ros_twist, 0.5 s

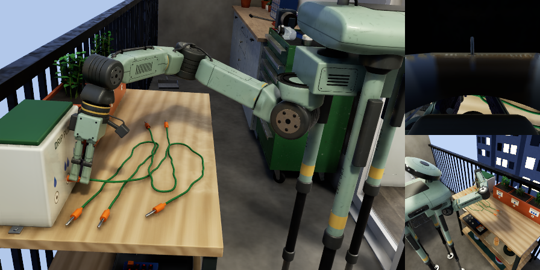R 775 180 64, 21 20 -96, -5 -97 -22, 13. Base. Camera 559 981 539, -7 -91 -41, -100 5 7

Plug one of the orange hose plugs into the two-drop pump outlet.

twist: {linear: {x: -0.001, y: 0.001, z: 0.000}, angular: {x: 0.00, y: 0.00, z: 0.00}}
gripper: {position: 0.032}
cmd_vel: {linear: {x: -0.001, y: 0.000}, angular: {z: 0.001}}
